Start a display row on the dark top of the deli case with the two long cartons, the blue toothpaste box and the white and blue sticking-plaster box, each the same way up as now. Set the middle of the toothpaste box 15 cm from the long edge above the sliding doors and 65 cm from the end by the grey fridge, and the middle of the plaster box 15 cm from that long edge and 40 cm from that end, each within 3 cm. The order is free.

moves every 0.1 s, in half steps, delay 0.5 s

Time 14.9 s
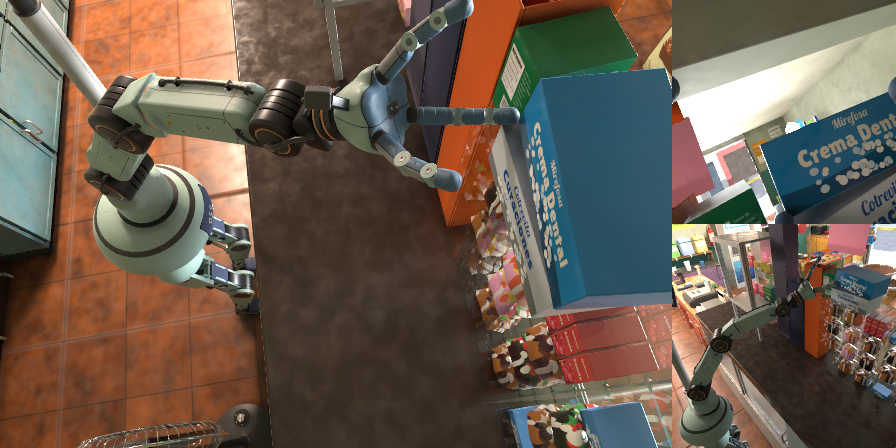C568 R523596317581452468520576438142t500417646i572542646m428541646e398660368

R478500479
R478502479499504498500m504498501
R478502479499506498500
R480502478502506499500m503498502
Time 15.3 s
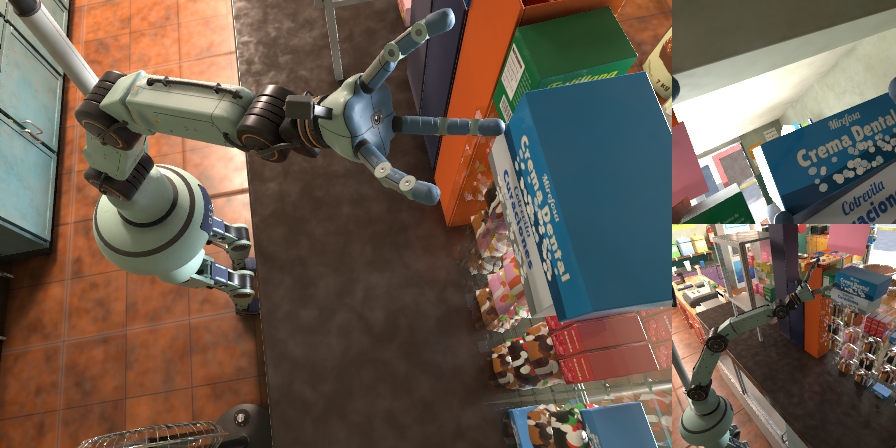C568 R519596314581452466519576438142t500417646i572542646m428541646e394657369

R482502476502506499500
R482502476
R482502476500504500500
R483500475499506498500
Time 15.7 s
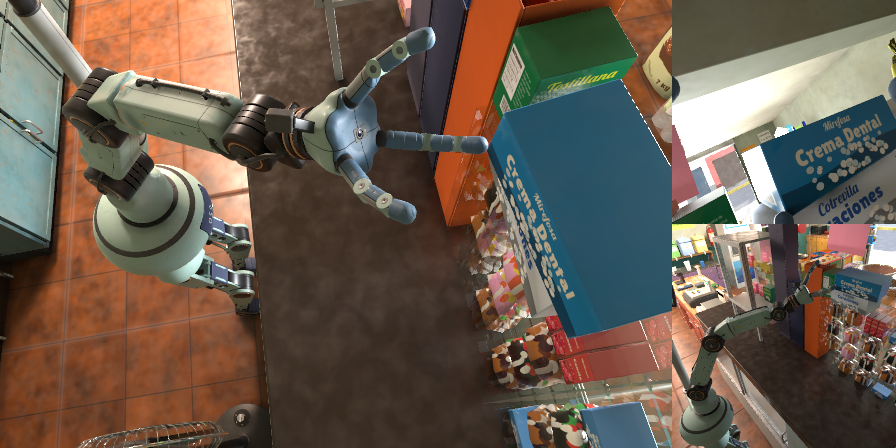C568 R514597310579452463517576437142t500417646i572542646m429541646e390655369

R484500477499506498500
R488504479500506500500
R488506481m504496502
R484510492
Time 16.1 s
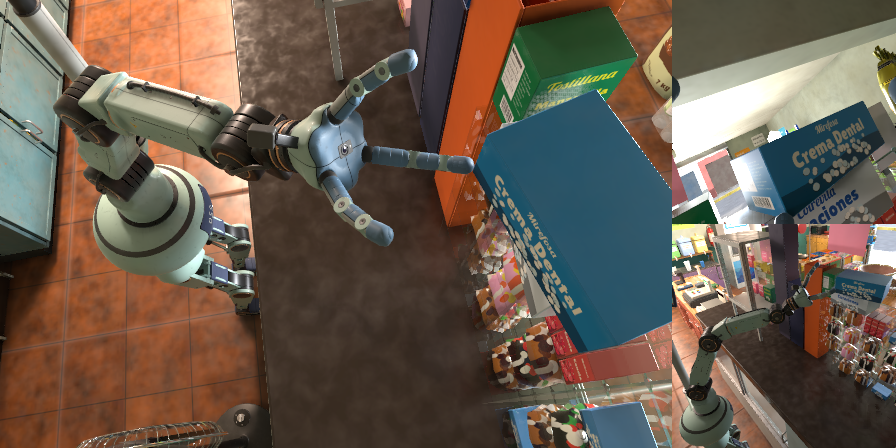C568 R510598305578452460515576437142t500417646i572542646m428542646e387654369

R480510503500502497500
R477508510m500501500
R480506513m497502499
R488502507
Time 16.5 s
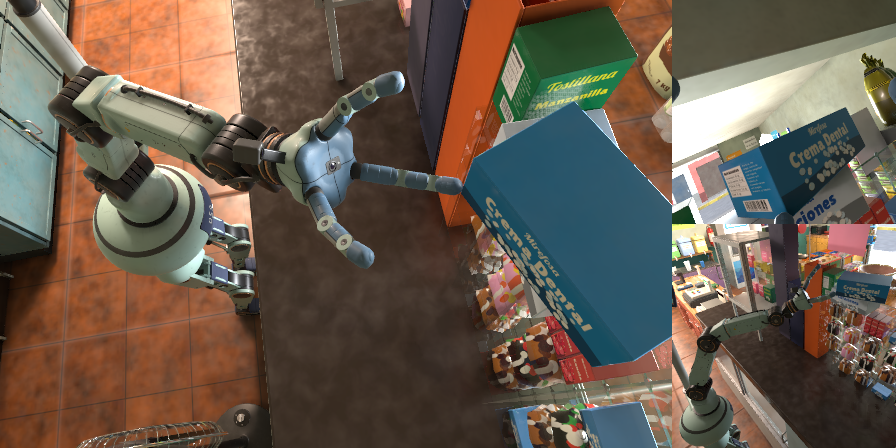C568 R506598300577452458512576436142t500417646i572542646m428542646e385653368

Rm498502499
Rm499501499
hold
R501502502t500506500i495497500m505497500
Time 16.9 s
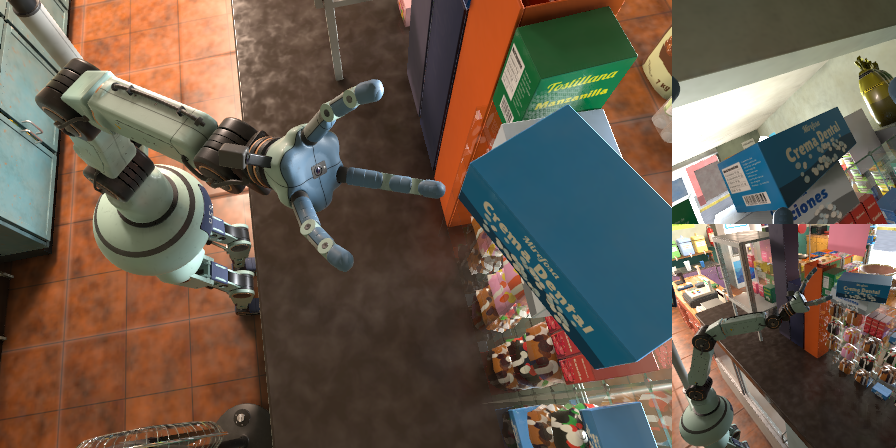C568 R502600301576451457512576436142t500417646i572542646m431539647e381651370

R507506499501500504500m504498500
R516510501503498508500t500511500i491494500m509495500
R526516500506498511500t500504501i496497502m505497502
R534522499507498512500t500512503i484491504m517490504
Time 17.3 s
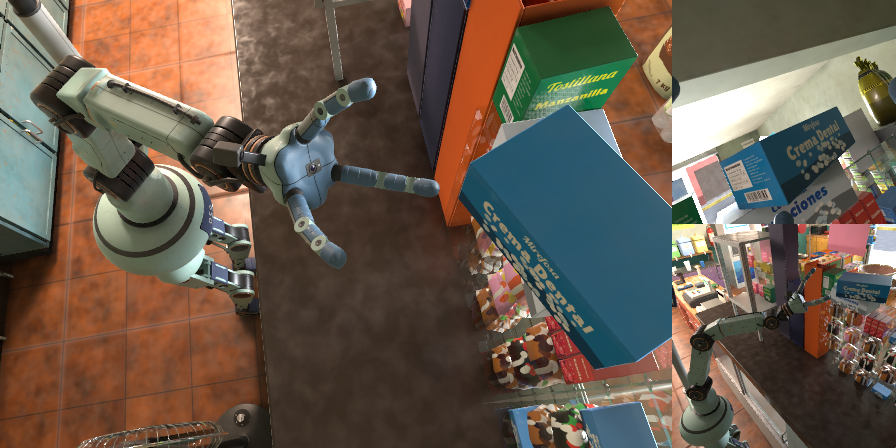C568 R501600301576451457512576436142t500417646i572542646m428541646e379650371

R538520493506498511500t500501500i496498500m503498500
R540514489505498509500i500500498
R541508484t500498498i504502497
R541502481500500503500t500500499i499500500m500500499
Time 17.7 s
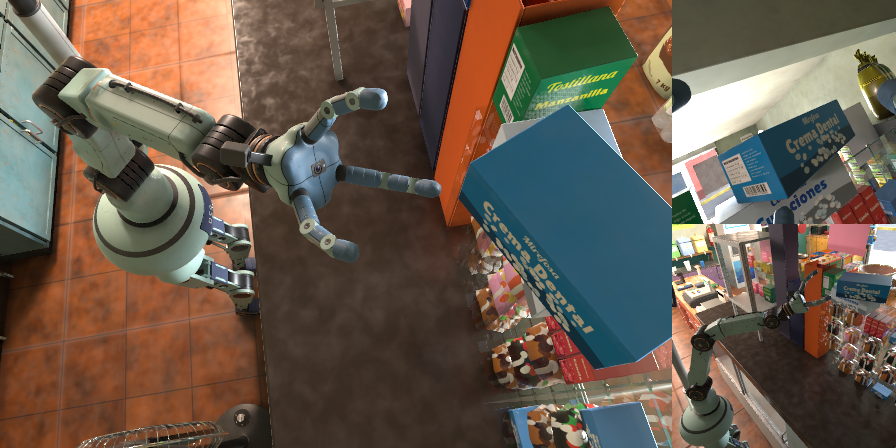C568 R503602301578455457510577437133t500426647i564537647m435537647e380651371

R541500478500500503500t500513501i483490501m516491501
R540500479501500502500t500501500i501500500m500500499
R532498483i504502499m496502499
R523496487
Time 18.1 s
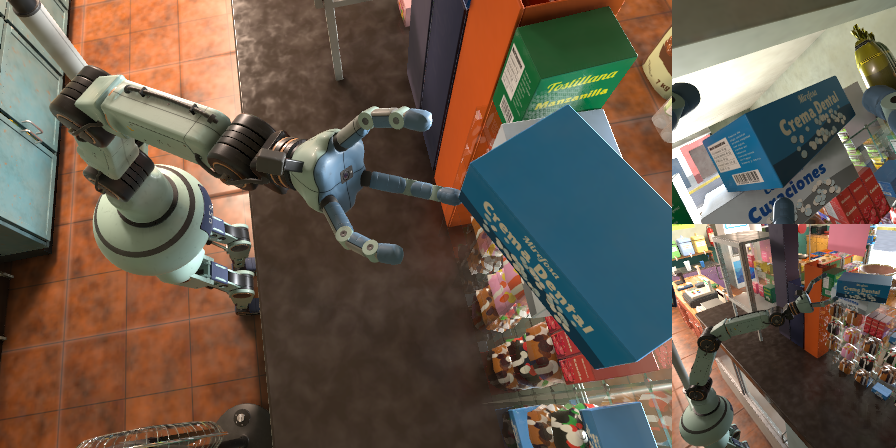C568 R512606300582463456505580441122t500429647i559534647m441534648e386654368

R509490493
R502486499500500500500
R497486502501500502500
R495490504501500504500
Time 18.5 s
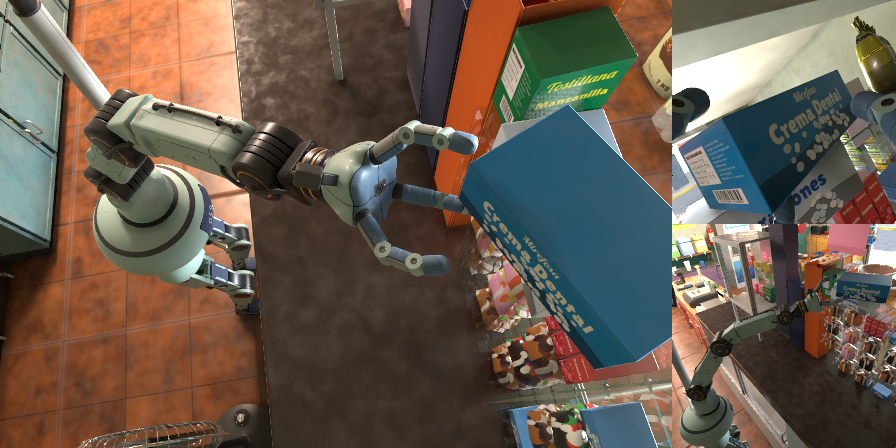C568 R521606295582465456503581441115t500433647i556532648m444532647e399663361

R491492505503500508500
R488494507506500511500
R485494509507500512500
R486494508508500514500
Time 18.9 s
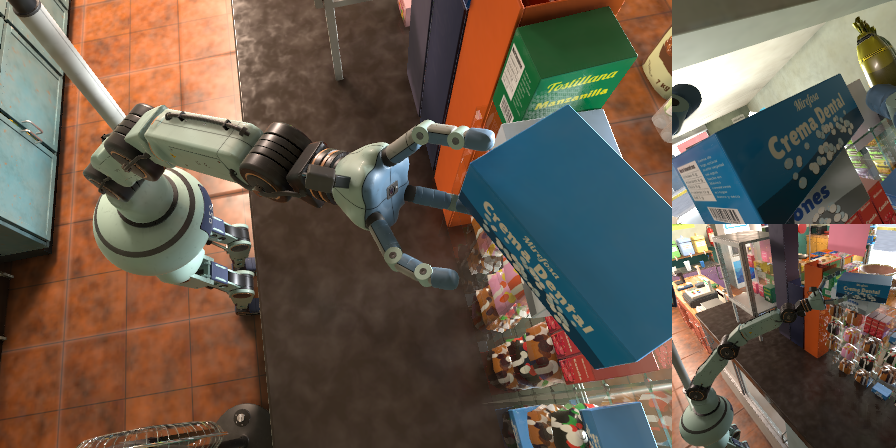C568 R523604294582465455503581441122t500431647i560534647m440534647e403667358

R486496508508500514500m501499501
R488498507507502512500
R486496505506502511500
R491498505503500508500
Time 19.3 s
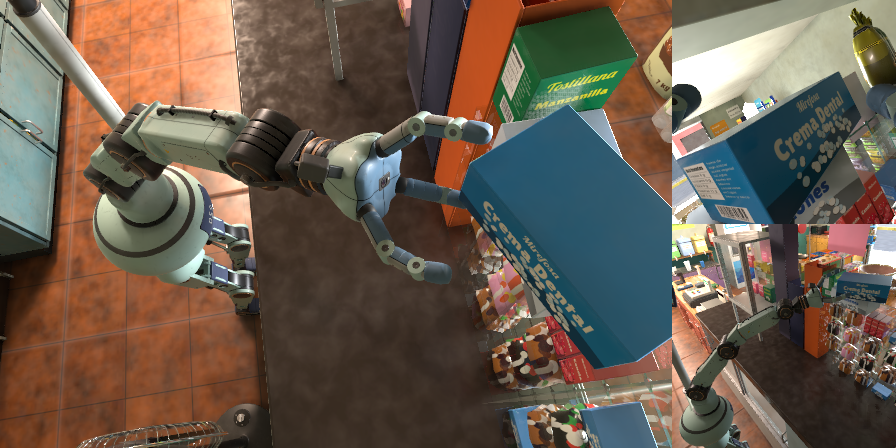C568 R521603295584472454497583444123t500430647i560534647m439535646e402666358

R494500502502500503500m502499500
hold
hold
hold
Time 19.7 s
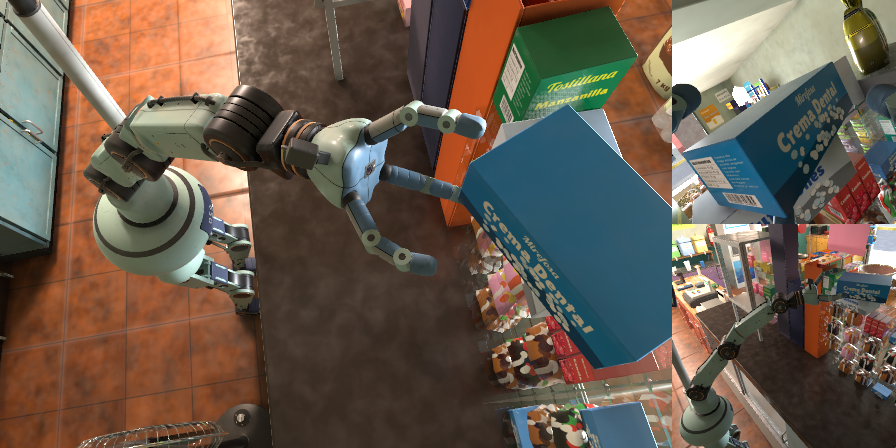C568 R518602297586483452489585449124t500430647i560534647m439535647e403667358

R504500499498500497500
R504504499497500492500
R503510498496498488500
R503514498493498485500m500499500
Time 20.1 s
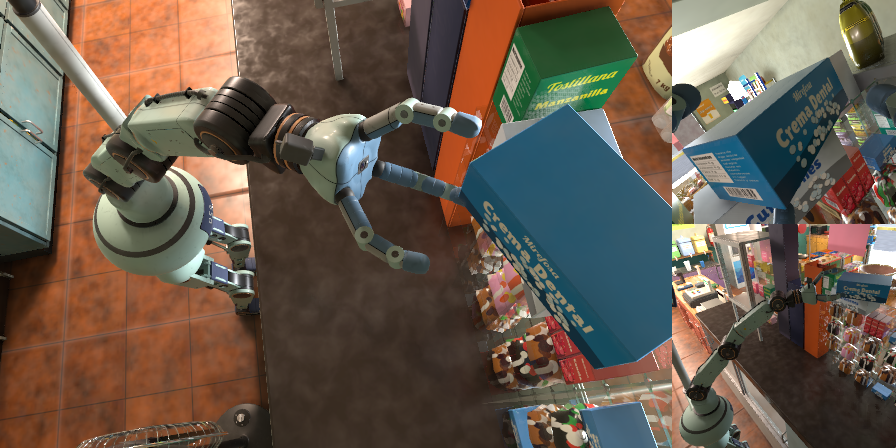C568 R517602297586485452487585450123t500430647i560534647m440535647e403667358

R514514492489500483500
R525510486490500480500m499500500
R526508485491500482500
R519502488492500486500
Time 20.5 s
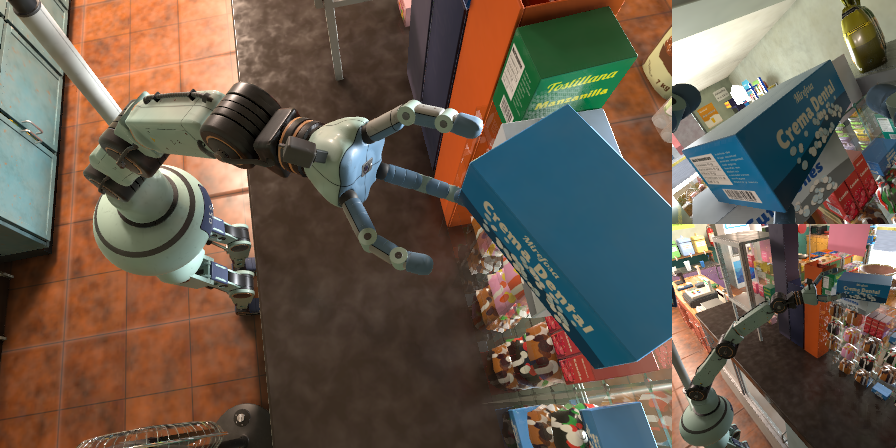C568 R517603297586481452490585448123t500430647i560534647m440535647e401665359

R509490495495500491500
R503484500
R498484501500500500500
R497484502
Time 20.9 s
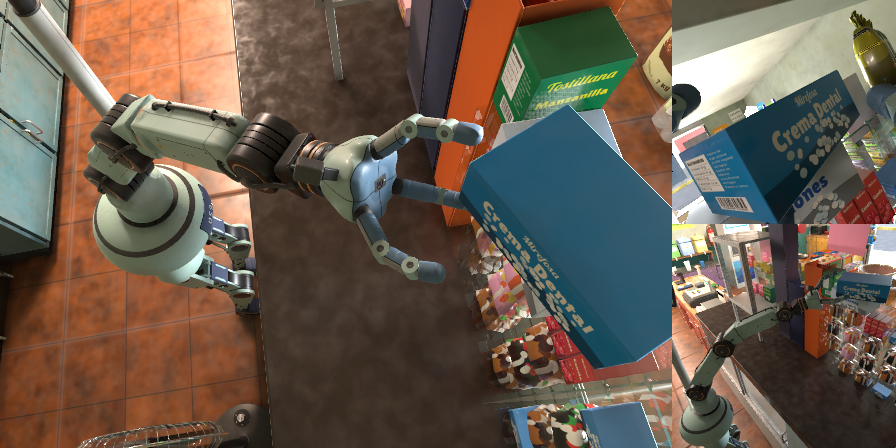C568 R521605295583467455502582443123t500430647i560534647m440534647e399663361

R491488505504500505500m503497501
R485494507505500509500m504496501
R477494510507500512500m505495501
R477492513508500514500
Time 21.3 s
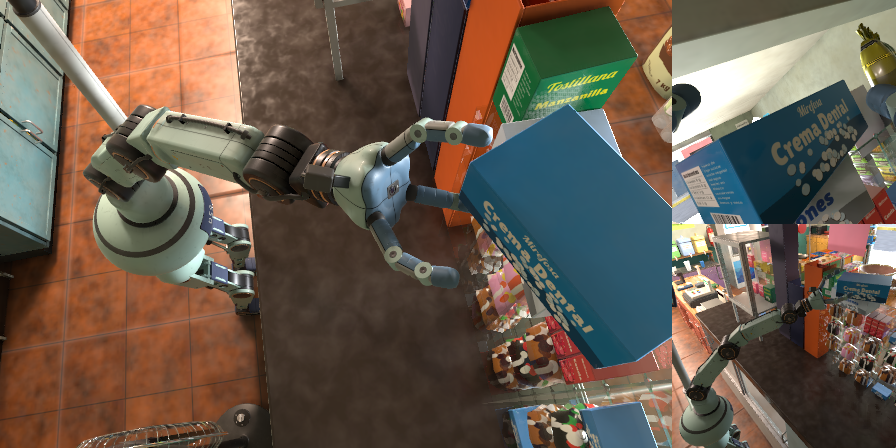C568 R523603294581461456506580440125t500430647i560534647m438537646e403667358

R477494513508502514500m505494501
R479496512508502514500
R483496511507500509500m505494502
R486496508505500506500
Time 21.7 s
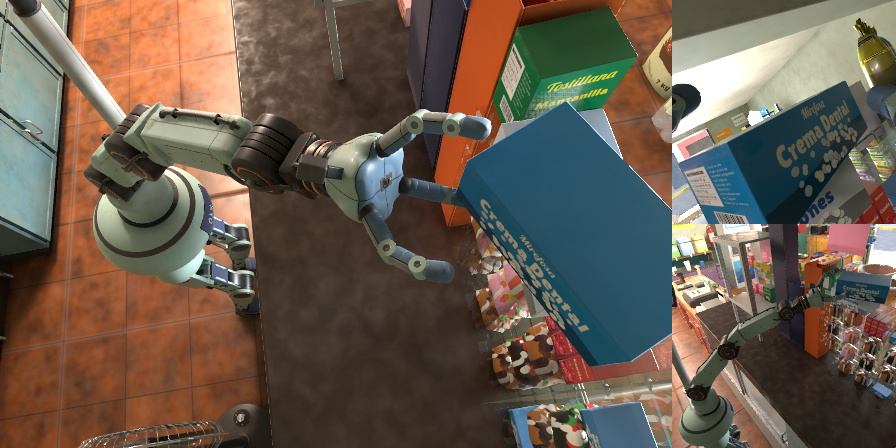C568 R521601295583467455501581442126t500430647i560534647m437538646e403667358

R492500503504500505500
hold
hold
hold
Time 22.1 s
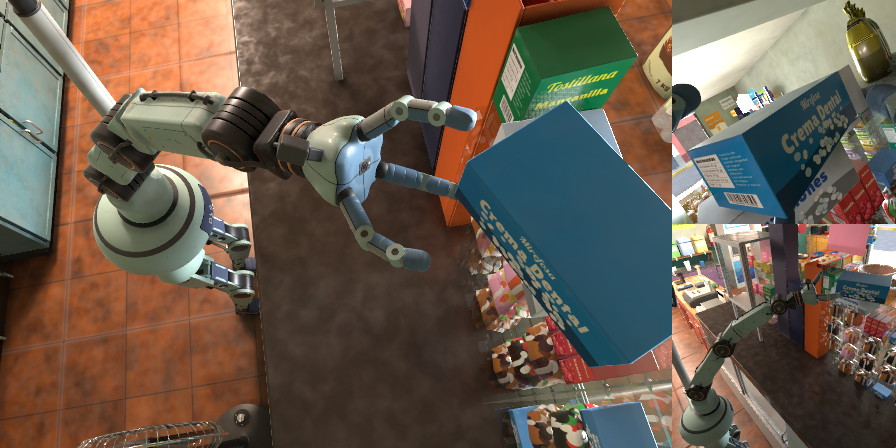C568 R516600297585478453492584447124t500430647i560534647m439536646e399663361

R498504501499500498500
R498510501498500497500i499500500m502498500
R500516500498500497500t500504501i494497501m506497501
R503520500496500495500t500509501i489494501m511494501
R513518497498498494500t500514501i482489501m518489501
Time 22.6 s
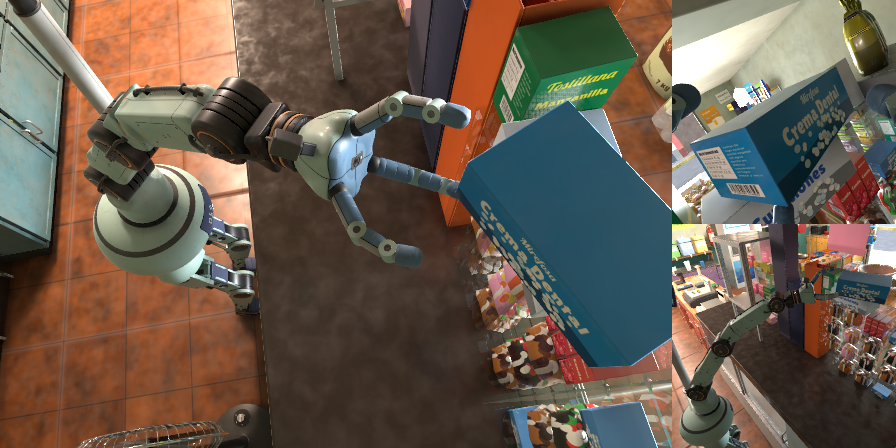C568 R515600298586481452490585449122t500430647i560534647m441534647e398662361

R524516492498498494500m515491501
R533510487496500495500t500496499i507504499m494503499
R534506489496500495500m488506499
R529504488498498494500m486507498
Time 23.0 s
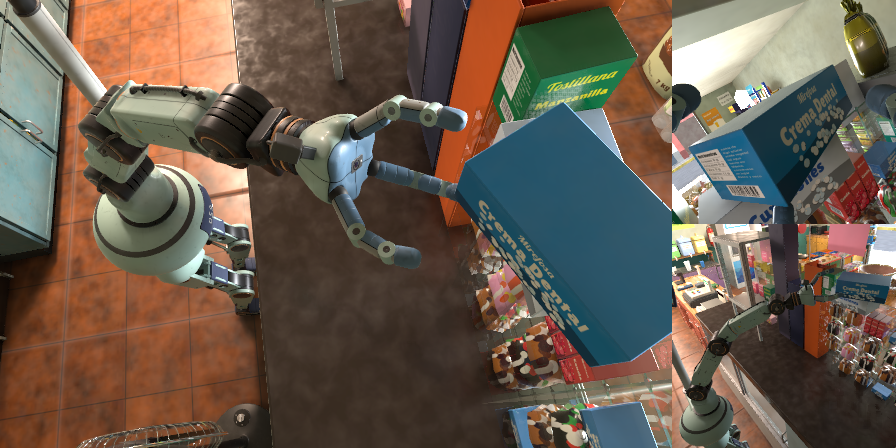C568 R515602298586479453492585447121t500431647i559534647m441534647e395659363

R526502488m495503499
R521500488498500497500m500500499
R515502491m502499500
R506502495
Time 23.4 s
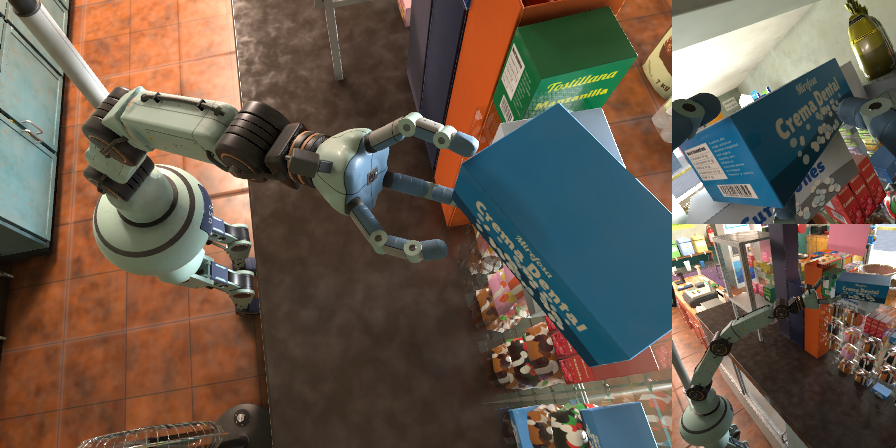C568 R519606297585475454495584445093t500442648i544525648m453528648e397662362

R502500499
hold
Rt500505500i495497500m505497500
Rt500511500i490494500m511494500
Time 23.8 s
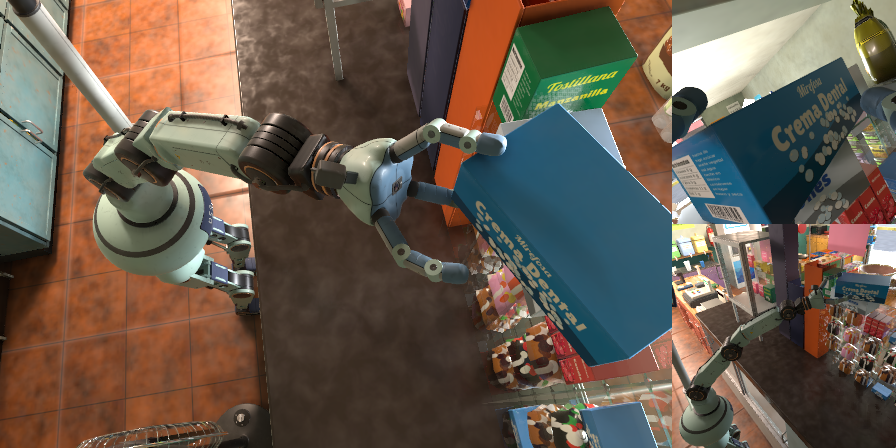C568 R525606294585472455498583444116t500435647i557533647m442534647e407671357

Rt500511500i490494500
R500500500t500508500i490494500m511494500
Rt500493500i490494500m510494500
Ri490494500m500499500
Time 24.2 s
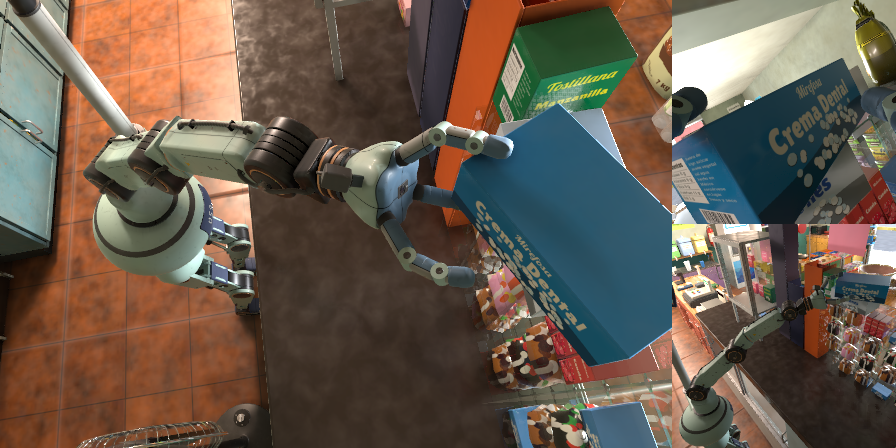C568 R526606294584471455499583444115t500435647i557533647m443533647e410674355

Ri490494500m499500500
Ri489494500
Ri489494500
Ri489494500
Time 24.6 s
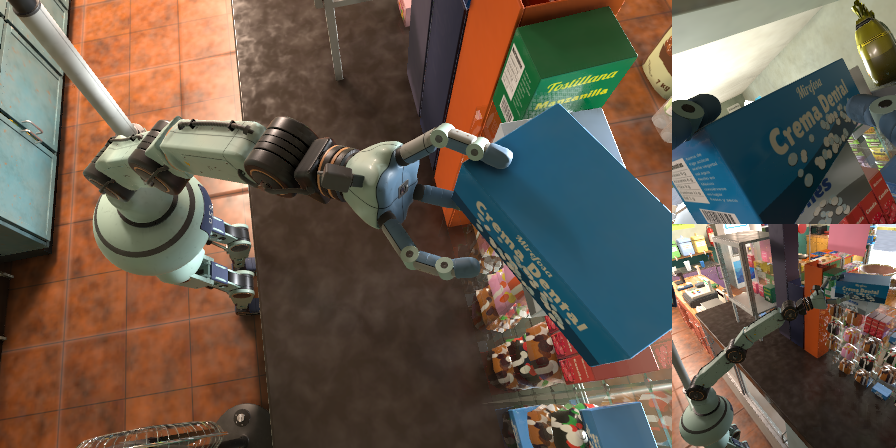C568 R526606294584471455499583444093t500445647i547527647m453528647e410674355

Ri489494500
Ri489494500
Ri489494500
Rt500510500i496498498m505497500
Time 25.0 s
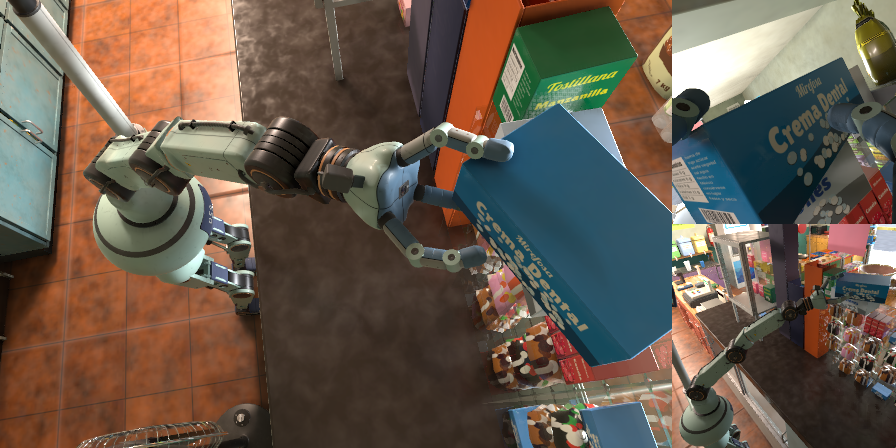C568 R526606294584471455498583444090t500436647i535520647m453527647e410674355

Rt500519499i490494493m516491498
Rt500526498i483490489m526485495
Rt500522498i483490490m528482494
Rm528480493
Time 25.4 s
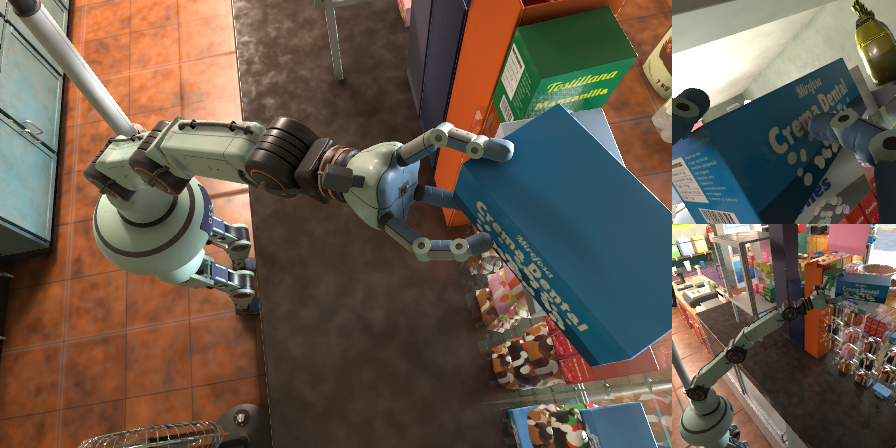C568 R526606294584471455498583444080t500436647i523513647m453527647e410674355

R503500500499500498500t500514499i487493493
Ri488495493
Rm525480493
hold
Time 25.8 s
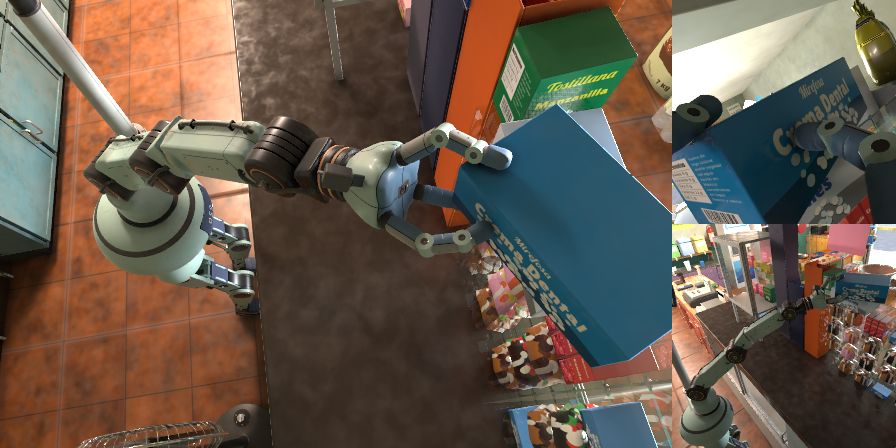C568 R526606294584471455498583444065t500447646i514509643m456528646e410674355

Ri488496493
hold
Ri487497494m524480494
hold
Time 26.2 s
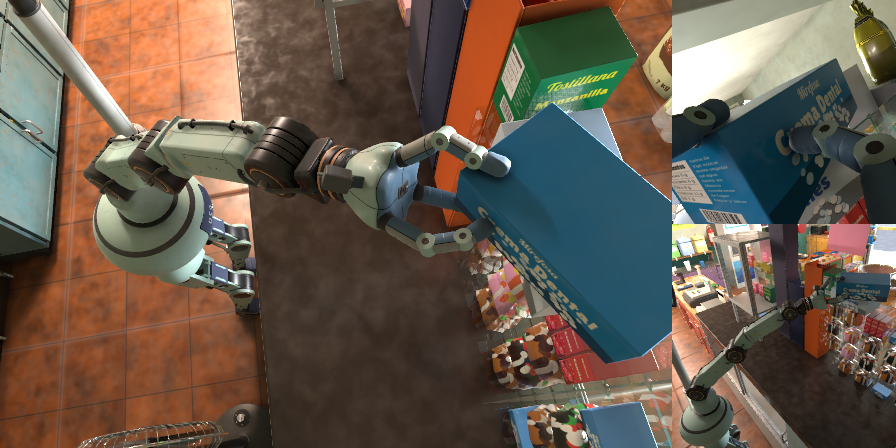C568 R526606294584471455498583445060t500451646i511507642m458528646e409674355

Ri487498494
hold
Ri487499494
hold
R504500502i487500494m524480494
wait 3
R501496502
R498492504t500512498i488500494
R491486507498500497500
